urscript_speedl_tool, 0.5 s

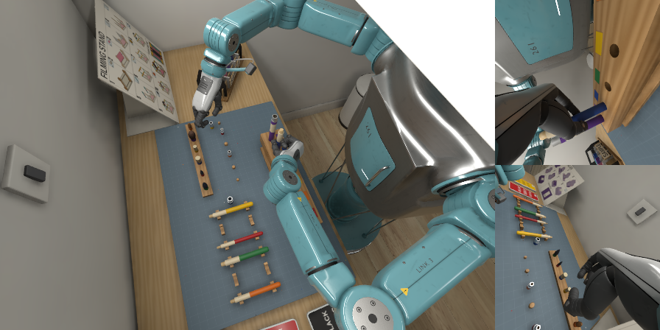R -107 552 427, 0 100 0, -57 0 -82, 13, tips 17 28 106, 17 66 107, 7 44 74. L 95 611 391, -42 48 77, -88 -2 -47, 0, tips 15 -37 124, 16 -53 125, 7 -44 67. Base. Camera 717, 0 89 45, 100 0 0

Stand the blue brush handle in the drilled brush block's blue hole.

speedl(in_tool([0.000, 0.000, 0.000, 0.00, 0.00, 0.00]), a=5) # right
rq_move(222) # right
set_thumb([0.000, 0.000, 0.000]) # right
set_index([0.000, 0.000, 0.000]) # right
set_middle([0.000, 0.000, 0.000]) # right
speedl(in_tool([0.037, -0.001, 0.021, 0.00, 0.00, 0.00]), a=5) # left
rq_move(255) # left
set_thumb([0.000, 0.006, 0.002]) # left
set_index([0.000, -0.006, 0.002]) # left
set_middle([0.000, 0.000, 0.000]) # left
set_base([0.000, 0.000, 0.000])
